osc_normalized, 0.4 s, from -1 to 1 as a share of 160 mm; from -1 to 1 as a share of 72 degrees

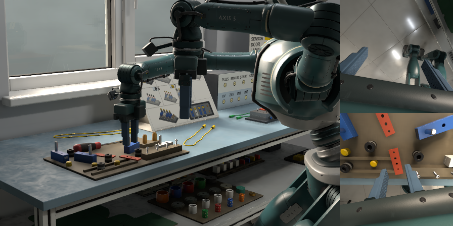R 536 -8 75, 0 0 -100, -43 -90 0, 35. L 347 370 259, 0 0 -100, 0 -100 0, 110. Base. Camera 300 1456 475, 7 -98 -21, -100 -8 1

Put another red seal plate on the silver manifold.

[0.001, -0.005, -0.250, 0.000, -0.004, 0.000, 0.37, 0.000, 0.000, 0.000, 0.000, 0.000, 0.000, -1.00, 0.000, 0.000, 0.000]
